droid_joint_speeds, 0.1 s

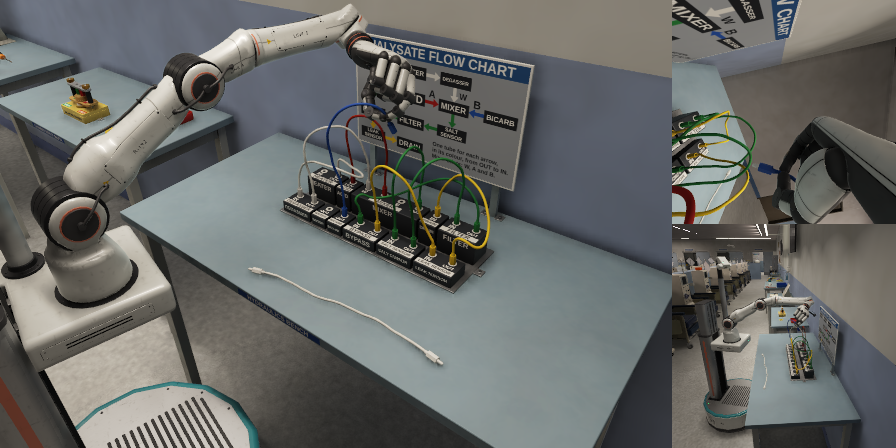R joints -4 53 39 -120 135 4, 701 -189 336, -55 -50 -67, 35 -86 36, 0, tips 25 56 154, 27 73 156, 10 64 89, -15 61 80, -31 59 72. Torso joints 524. Base. Camera 0 -1036 836, 45 68 -57, 82 -58 -5

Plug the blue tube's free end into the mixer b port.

[-0.15, 0.15, -0.14, 0.41, -0.77, -0.46, 1.00, 0.000, 0.000, 0.000, 0.000, 0.000, 0.000, 0.000, 0.000, 0.000, 0.000, 0.000, 0.000, 0.000, 0.000, 0.000, 0.000, 0.000, 0.000, 0.00]
